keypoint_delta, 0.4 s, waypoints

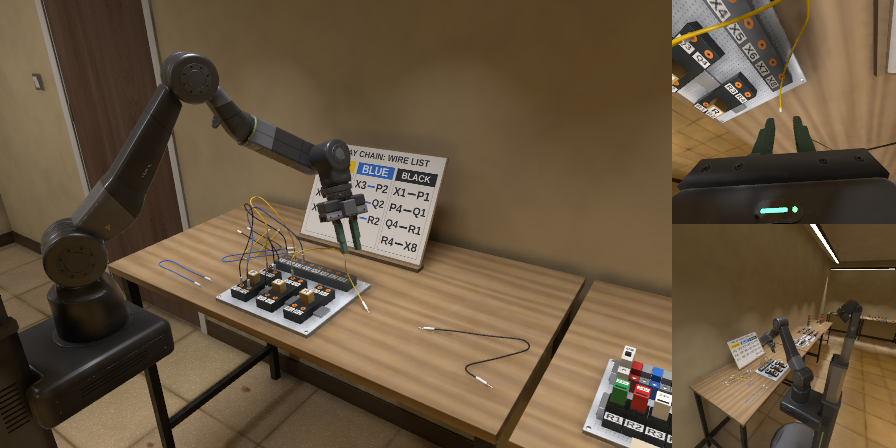R 9 545 1127, 17 93 -32, 88 0 48, 26. Base. Camera 677, -2 39 92, 100 5 0

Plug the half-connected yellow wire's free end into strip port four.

R543548516509482468512481462 B500499500
